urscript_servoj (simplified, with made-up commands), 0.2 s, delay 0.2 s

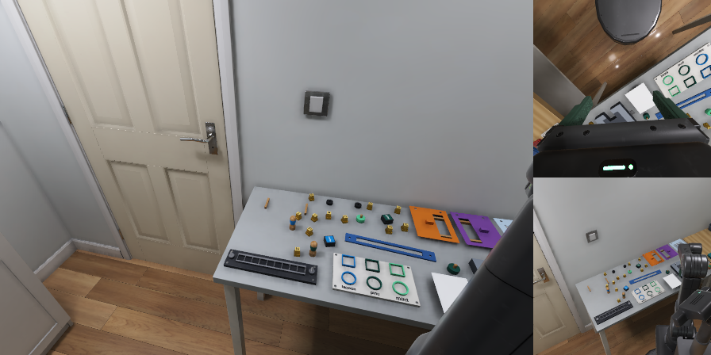R joints 4 15 98 0 68 -4, 431 -92 1047, 0 0 -100, 0 100 0, 110. Torso joints 447. Base. Camera -105 63 1507, 58 58 -57, 71 -71 0
servoj([0.0734, 0.2576, 1.7068, -0.0003, 1.1781, -0.0733])
rq_move(0)
set_torso([0.447])
set_base([0.000, 0.000, 0.0000])

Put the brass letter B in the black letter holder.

servoj([0.0745, 0.2535, 1.7098, 0.0003, 1.1775, -0.0746])
set_base([0.056, 0.023, 0.0254])
